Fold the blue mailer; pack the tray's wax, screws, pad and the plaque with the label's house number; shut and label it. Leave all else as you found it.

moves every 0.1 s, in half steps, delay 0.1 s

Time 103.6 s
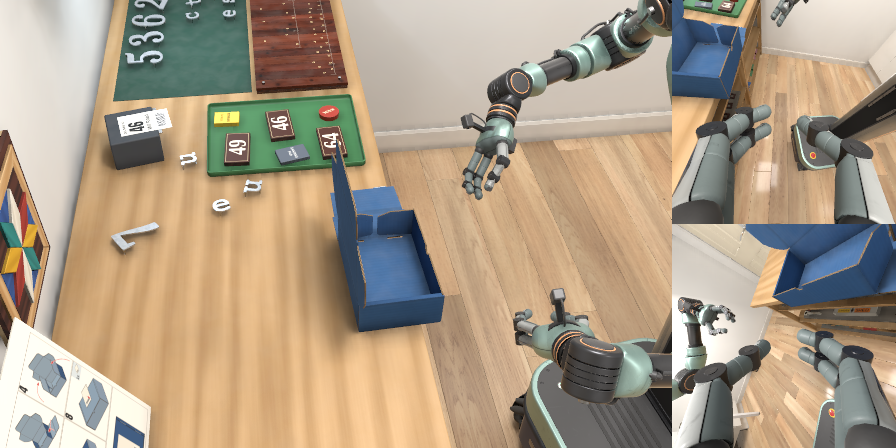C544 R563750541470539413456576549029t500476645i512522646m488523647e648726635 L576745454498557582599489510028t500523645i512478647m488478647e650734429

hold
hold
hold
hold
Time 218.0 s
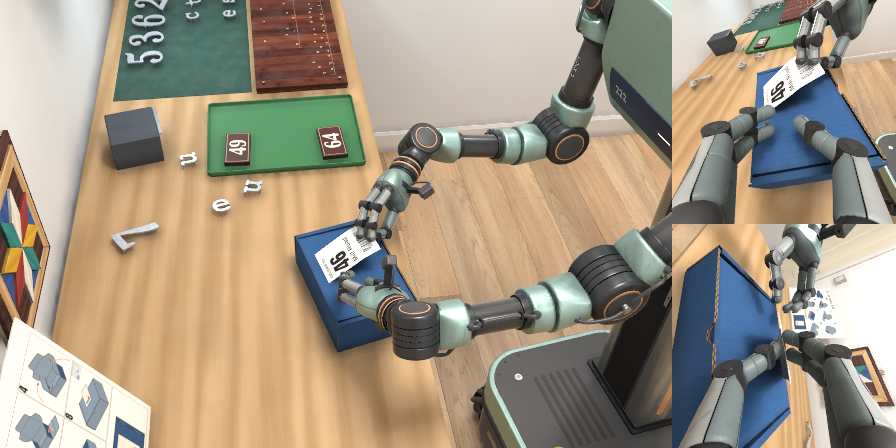C544 R507752507457524413460409495000t500493645i512505646m488509646e609748580 L503753480467547582594527521020t500519646i512482646m488482646e599724455

R506518502513500470500
R504518501511500468500
R504518501511500470500
R501510502507500481500
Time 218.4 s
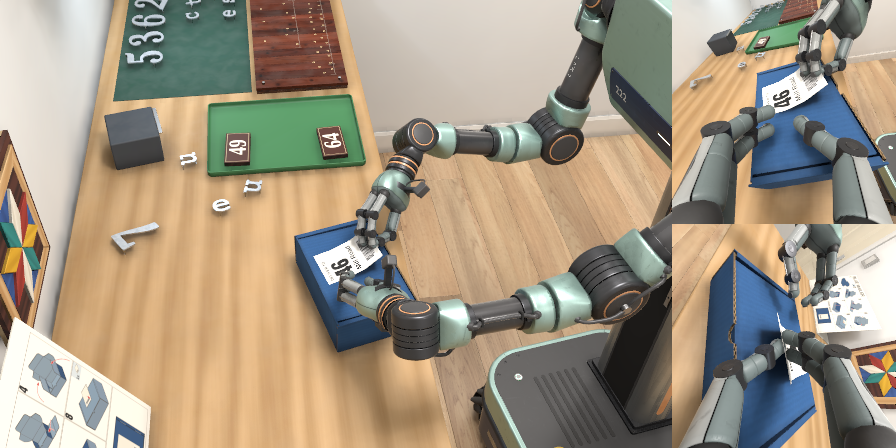C544 R508756508464540416441420488000t500493645i512505646m488509646e606747579 L503753480467547582594527521020t500519646i512482646m488482646e599724455

hold
hold
hold
hold
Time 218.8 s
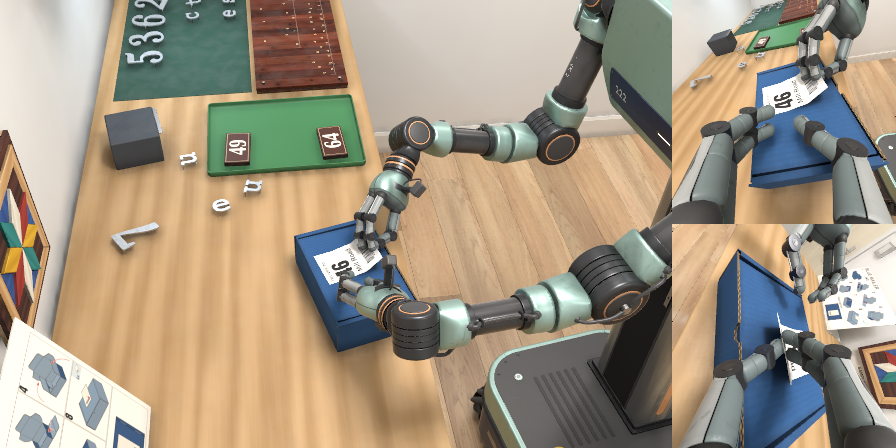C544 R508758508466544417437424486000t500493645i512505646m488509646e604747578 L503753480467547582594527521020t500519646i512482646m488482646e599724455

R502498501 L488502534
L473508567
L469520583
L474534570
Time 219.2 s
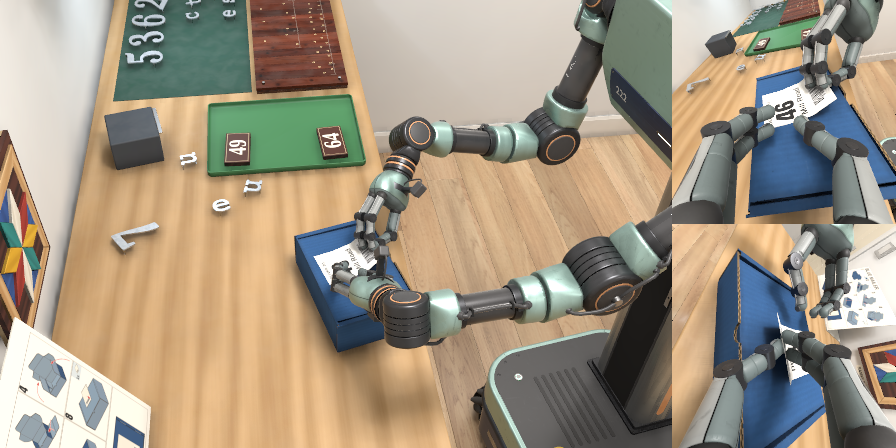C544 R508758508466544417437424486000t500493645i512505646m488509646e604747578 L499754488468547582594527521020t500519646i512482646m488482646e596723458

L486542542
L498542514
L504530499
Ri500495497
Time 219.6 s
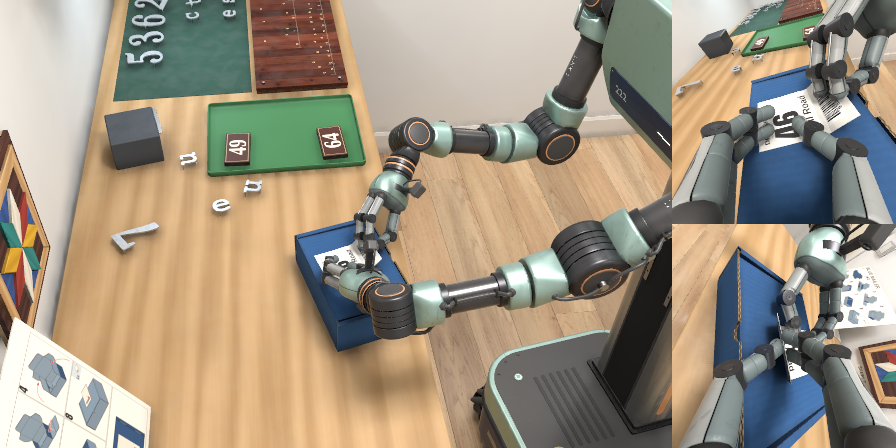C544 R508758508466544417437424486000t500492645i512505646m488508646e604747578 L496760496468546583594528521018t500517645i512482646m488482646e592719463

R499490498500500494500t500502499i500498499m500499500
R493486496503500488500t500499500i500501500m500501500 Lt500504501m500501500
R490484493504500485500t500498500i500502500m500503500 Lt500504502
R488484492505498483500t500497500i500504500m500504500 Lt500505502m500502500
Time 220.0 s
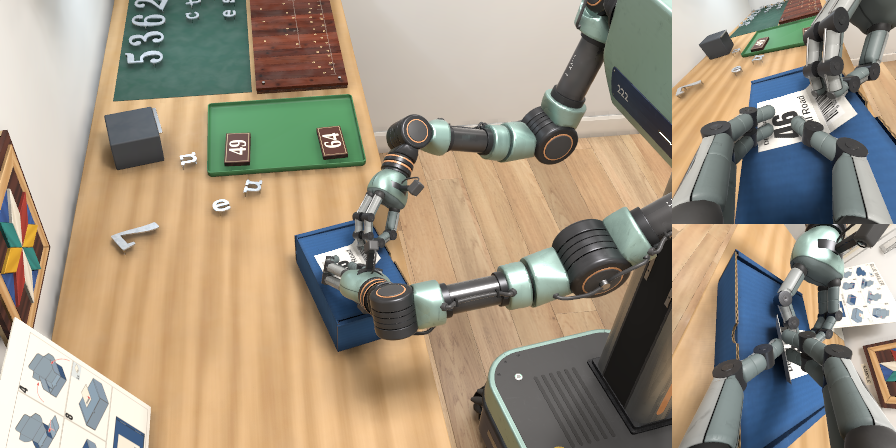C544 R508757508468547418433427485000t500491646i512506646m488508646e602746578 L496760496467546583594528522018t500517644i512482646m488481646e592718462

R486482492505498481500t500496499i500505500m500506500
R484480491507500481500t500490499i500511500m500509500 Lt500506502
R488478492506500485500t500490499m500506501
R491476495503500488500t500492499m500504501 Lt500506503
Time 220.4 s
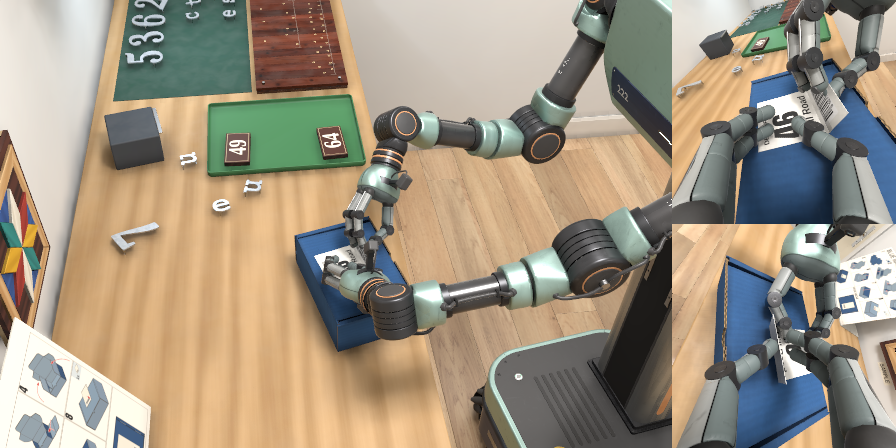C544 R505754507475555421424438481018t500480646i512514646m488516646e593743574 L496760496467546583594528522018t500517644i512482646m488482646e592718462

R497472497 Lt500507503
R501468496m500501500
R505462497t500505499 Lt500507503
R514456502t500508498
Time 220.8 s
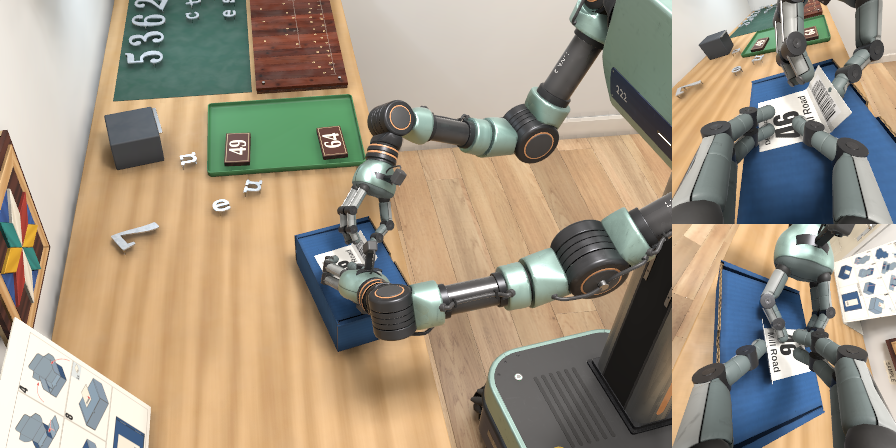C544 R503752507476557422422440480029t500471647i512518646m488518647e591742574 L496760495468545583594528521019t500518645i512482646m488482646e592718462

R542456522t500511497
R565460541t500515496
R554464538t500518495 Lm500499500
Rt500519494 Lt500502501
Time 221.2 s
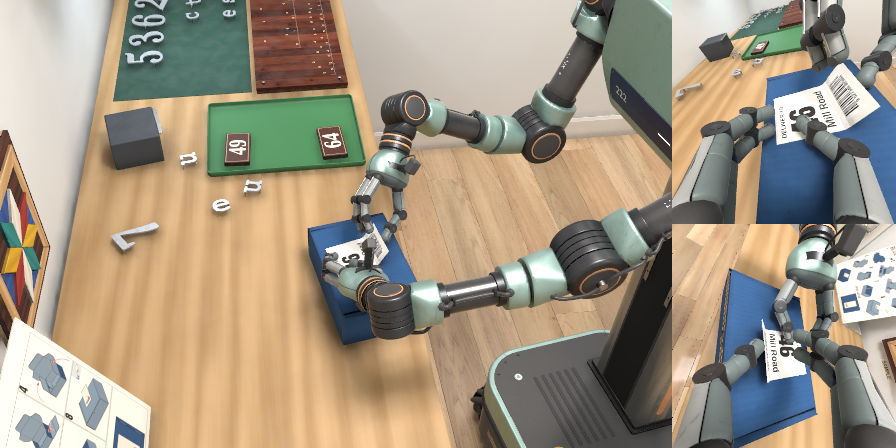C544 R511748511475557421423439481030t500471648i512518646m488518647e596744577 L496758496468544584594526521022t500522646i512482646m488483646e591718462

Rt500509497
Rt500499501
Rt500495502 Lt500505502
hold
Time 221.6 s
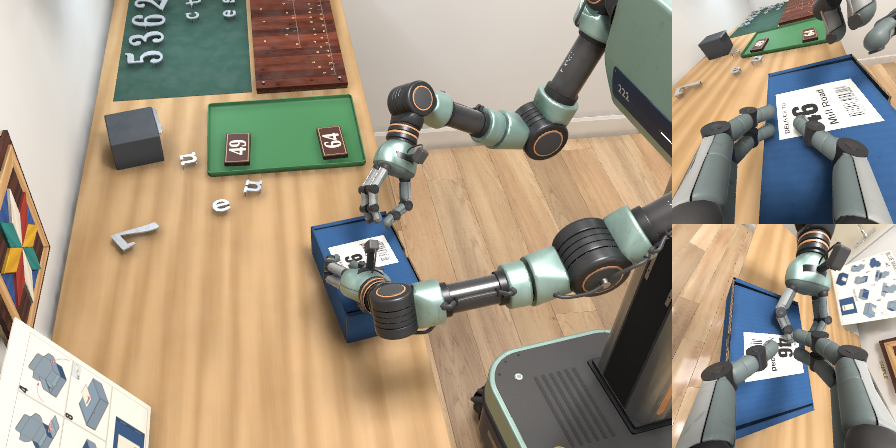C544 R513745513476556421422440481017t500483644i512518646m488518647e596745579 L496759496468545583594527521020t500519646i512482646m488482646e591718462

R496502499
R494504498t500499501
hold
hold
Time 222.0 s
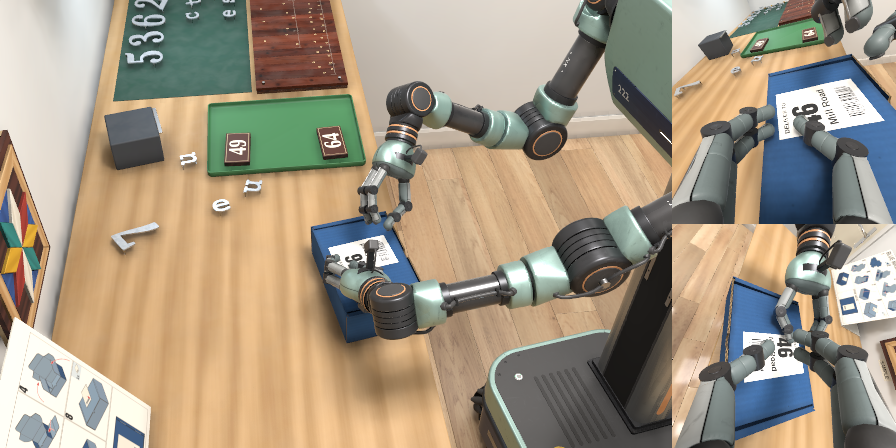C544 R513746513476556421422440481020t500481645i512518646m488518647e596745579 L496759496468545583594527521020t500519646i512482646m488482646e591718462

hold
R493492548t500496500i500504501m500504500 L502506492
R487482598t500487500i500513501m500513500 L504490499496500501500
R487476627t500480500i500520501m500520500 L517486536499506502500
R493472627i500517500 L533490574505512504500
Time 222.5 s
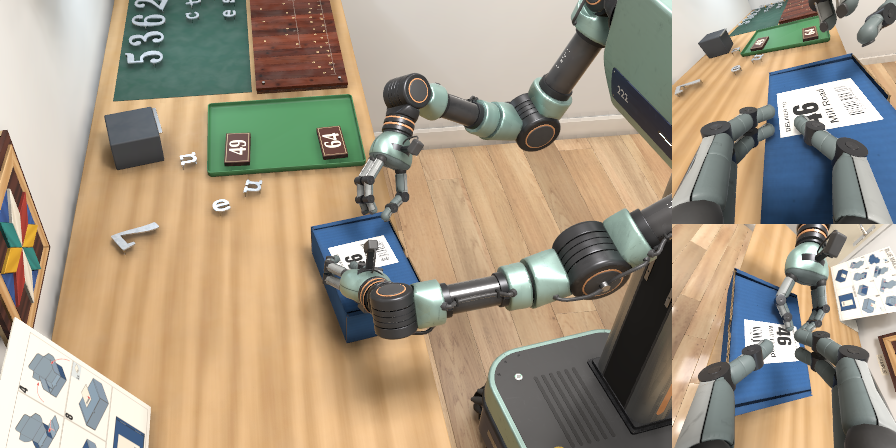C544 R511744522476556421422440481027t500477646i512521647m488521647e594744591 L496759495468546583594527521021t500521647i512482646m488482646e592719463

R495470627 L532506563505512504500t500498499
R495474615 L518520524t500497498
R495484571 L504520499t500496498
R497494526 L502514494
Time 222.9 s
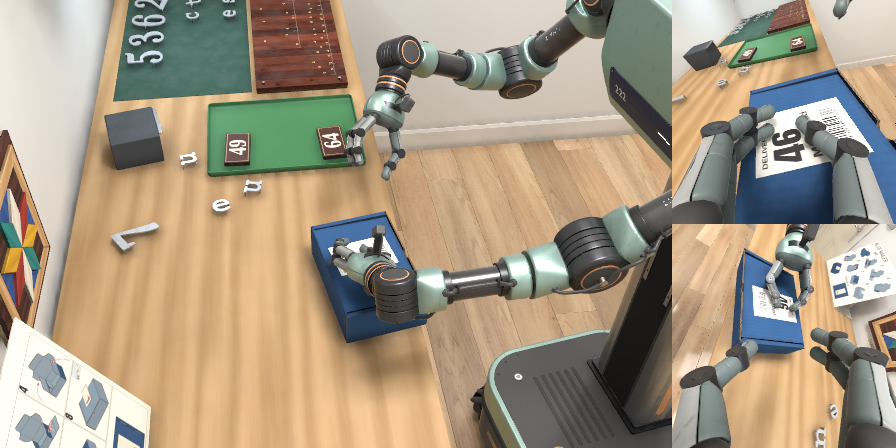C544 R509739550476556421422440481060t500461646i512538647m488538647e591731627 L501760507473543586595528516020t500520646i512482646m488482646e594722468

L500500494
L497486495500498500500
L494484515505498504500
L493490533513500506500
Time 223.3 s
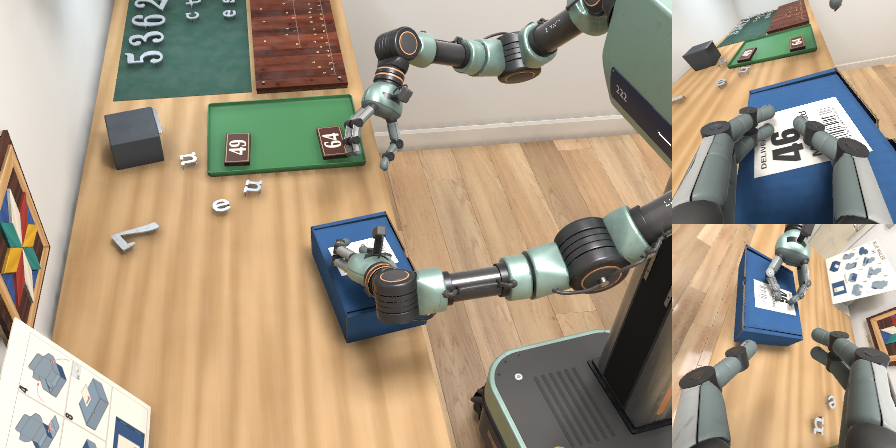C544 R508739550477556421422440481060t500461646i512538647m488538647e591731628 L500759506472543586595528517020t500519645i512482646m488482646e595723469

L498510529
L501522511
L502520499
hold
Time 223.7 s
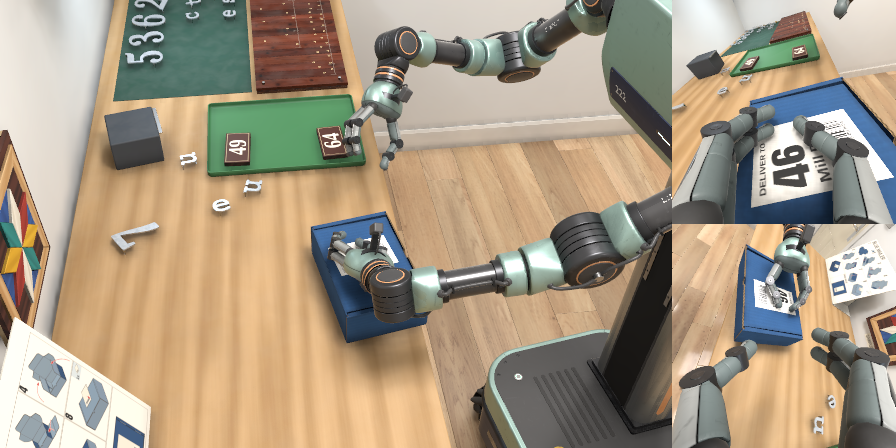C544 R508738551476556421422440481060t500461646i512538647m488538647e591730628 L499760511472537588594529518019t500518645i512482646m488482646e593721469

L503498497t500501501
R498500499 L507484498
L531482507500500500500t500502501m500501500
L560488515
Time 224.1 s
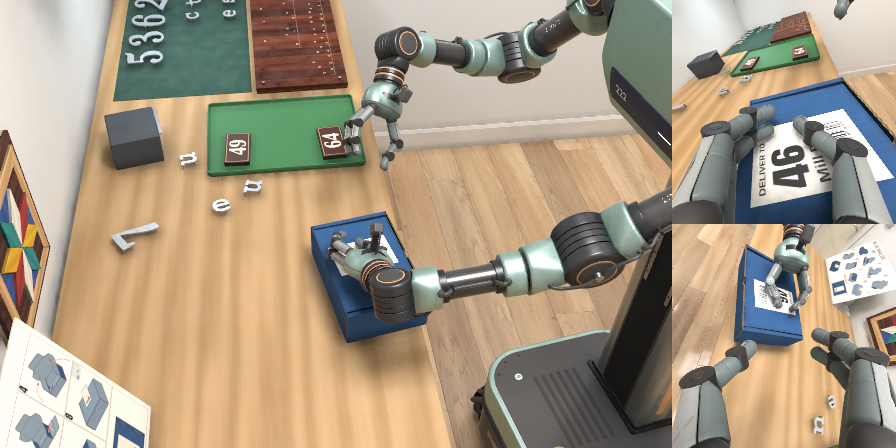C544 R508739551476556421422440481060t500461646i512538647m488538647e591730628 L499758511472538588594529518020t500519646i512482646m488482646e596724471

L572500518
L545512511t500500499
L518524503
L501520498
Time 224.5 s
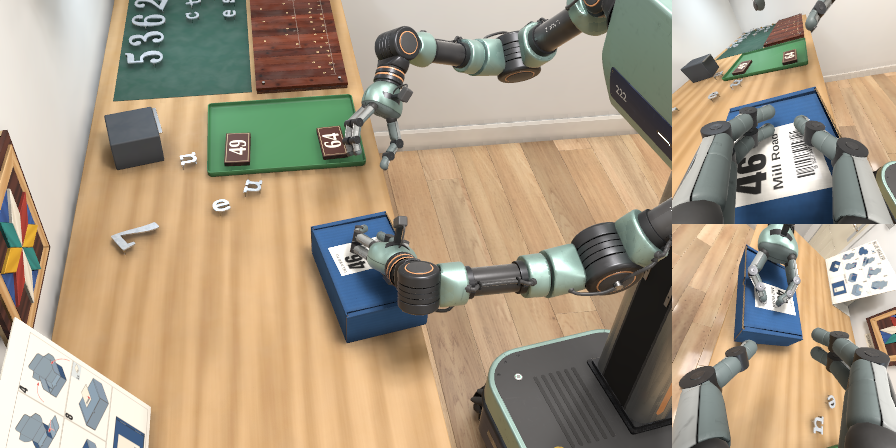C544 R508738551476556421422440481060t500461646i512538647m488538647e591730628 L510760515471537588594529518020t500520645i512482646m488482646e605732475

L499506496
L499492496t500500501
L503480490496500499500i500501500
L507478475490500497500i500499500
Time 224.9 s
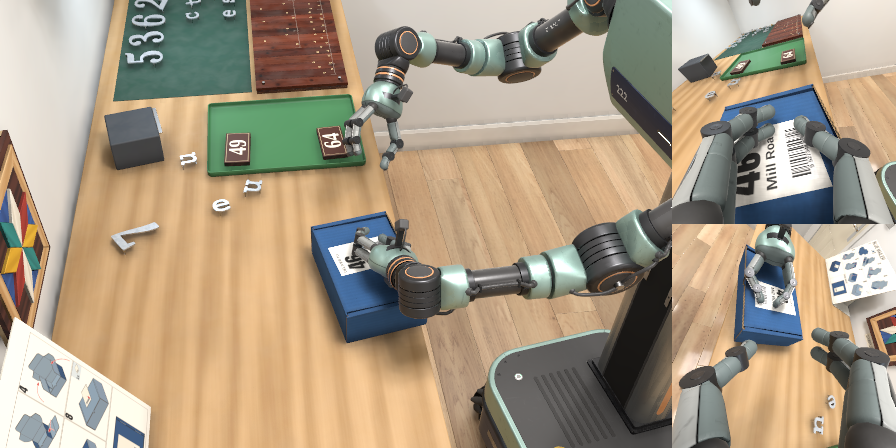C544 R508739551476556421422440481060t500461646i512538647m488538647e591731627 L510760515472537588594529518020t500519645i512482646m488482646e605732475

L514492464487500496500
L512512472
L507524490
L502518499500500500500
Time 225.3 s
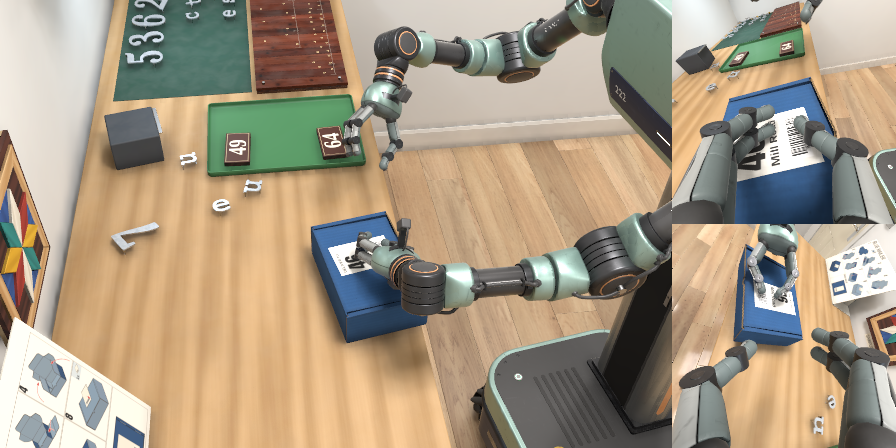C544 R508738551476556421422440481060t500461646i512538647m488538647e591730628 L511759509473544586595528516020t500519646i512482646m488482646e606733474

L501508498i500501500
L501492498
L502482492496500499500t500501500
L507480475494500498500
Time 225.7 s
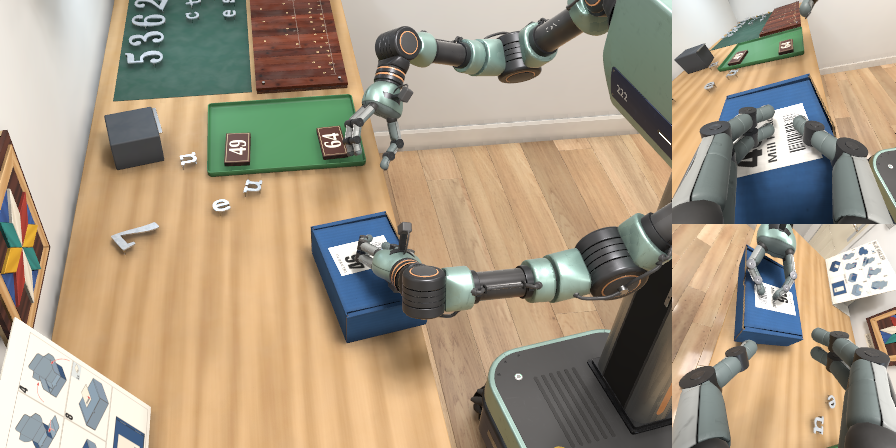C544 R508739551476556421422440481060t500461646i512538647m488538647e591731627 L512760509473544586595528516020t500519646i512482646m488482646e606733473

L515492463494500500500
L514512471
L508524488498500499500
L502520499
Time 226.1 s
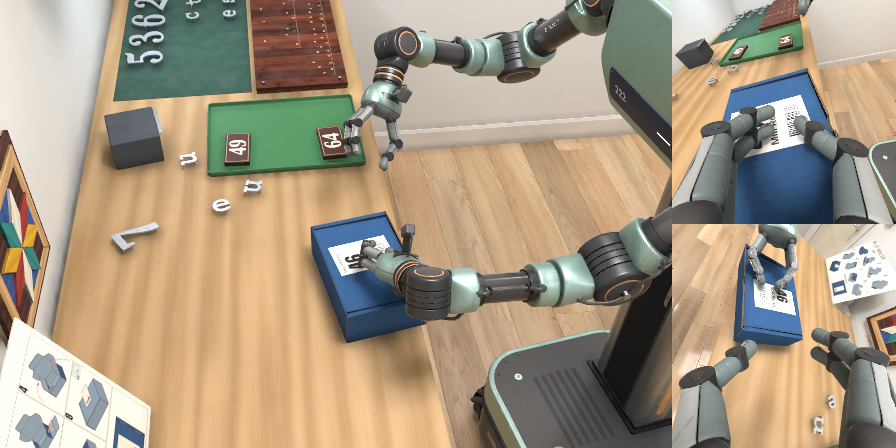C544 R508739551476556421422440481060t500461646i512538647m488538647e591730628 L513759504473547584595528515020t500519645i512482646m488482646e607734471

L500506500
L501486498
L505460491t500508500i500493500m500493500
L518432466t500516500i500485500m500484500
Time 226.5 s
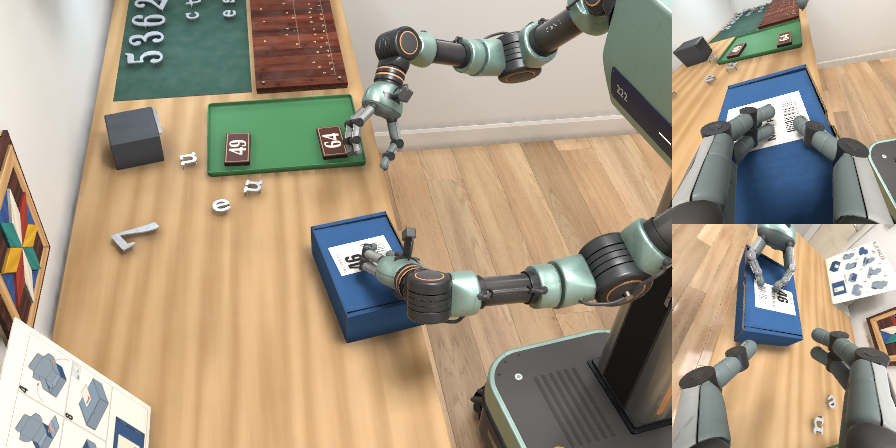C544 R508739551476556421422440481060t500461646i512538647m488538647e591731627 L513760503473547584595527515020t500519645i512482646m488482646e607734471

L538426438t500514500m500486500
L552438417
L559456409
L561464403i500498500
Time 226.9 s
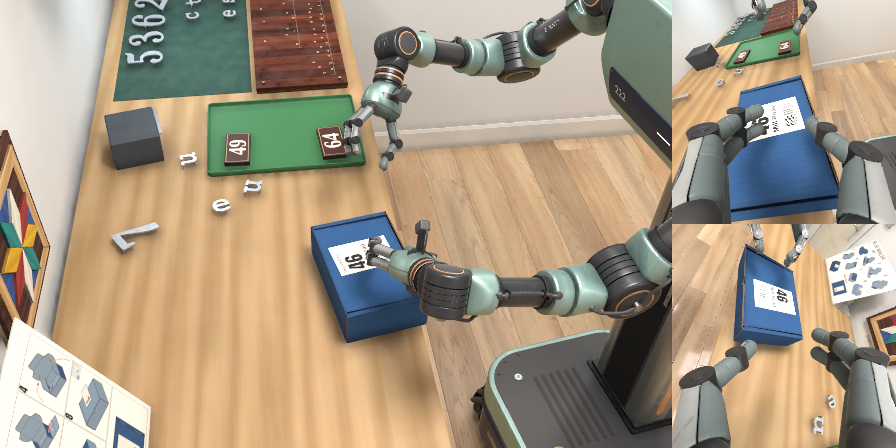C544 R508739551476556421422440481060t500461646i512538647m488538647e591730628 L519747493473548584595528515047t500533645i512469647m488468647e611736464

L550470417
L532480451
L513492485
hold
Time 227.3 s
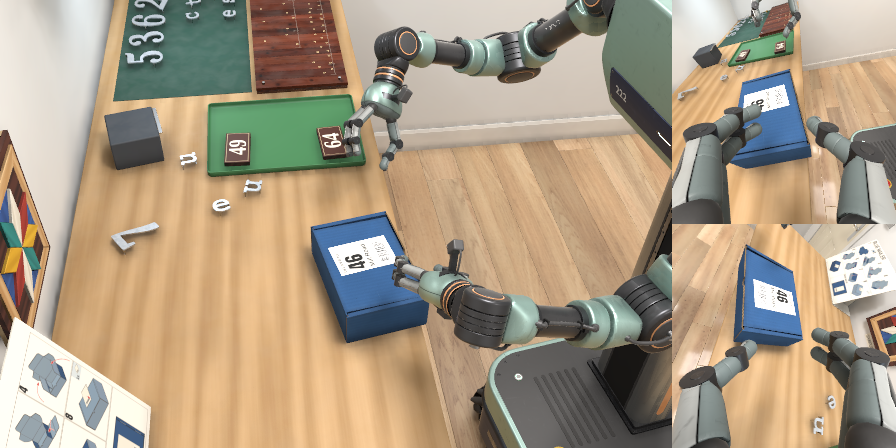C544 R508738550476556421422440481060t500461646i512538647m488538647e591730628 L529741477473547584595528515050t500534645i512467646m488467647e618737451

hold
hold
hold
R506496500
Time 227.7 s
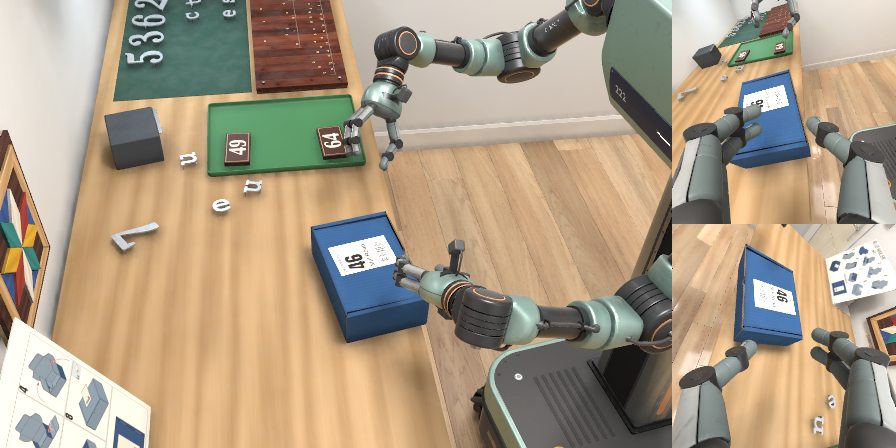C544 R508739551476556421422440481060t500461646i512538647m488538647e591730628 L529741477473547584595527515050t500534645i512467646m488467647e618737450

R508496500
R508496500
hold
hold
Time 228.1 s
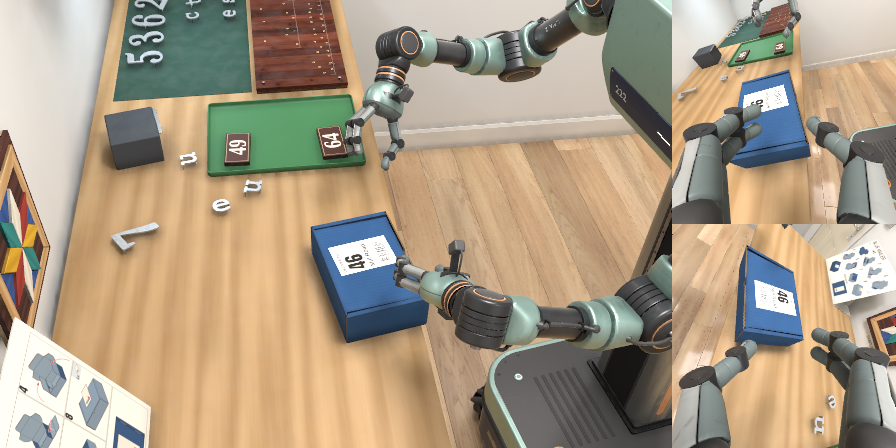C544 R509738551476556421422440481060t500461646i512538647m488538647e592730628 L529741477473547584595527515050t500534645i512467646m488467647e618737451

hold
hold
L502498499
hold
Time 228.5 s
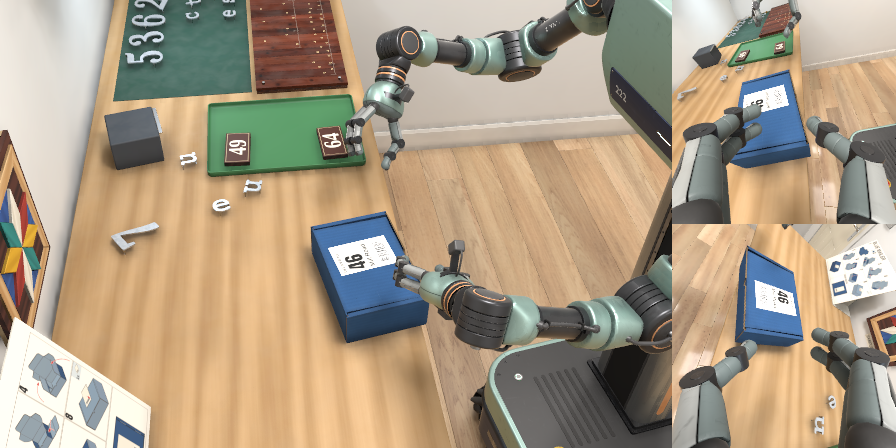C544 R509738551476556421422440481060t500461646i512538647m488538647e592730628 L529741477473547584595527515050t500534645i512467646m488467647e618737451

hold
hold
hold
hold
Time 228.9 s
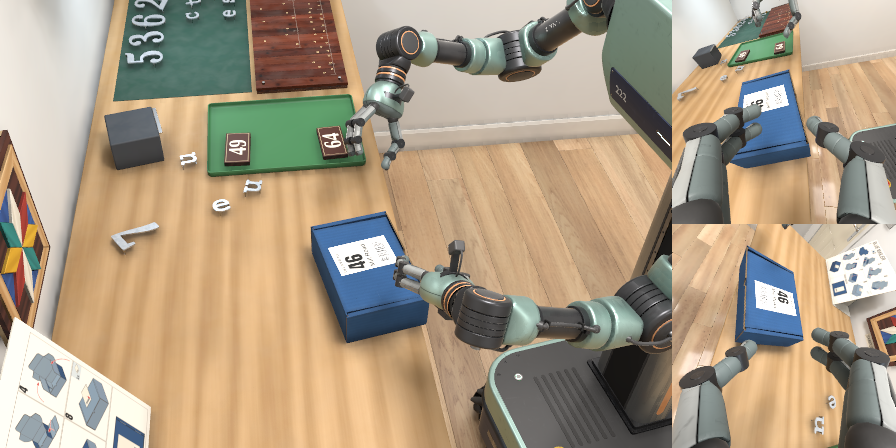C544 R509738551476556421422440481060t500461646i512538647m488538647e592730628 L529741477473547584595527515050t500534645i512467646m488467647e618737450

done
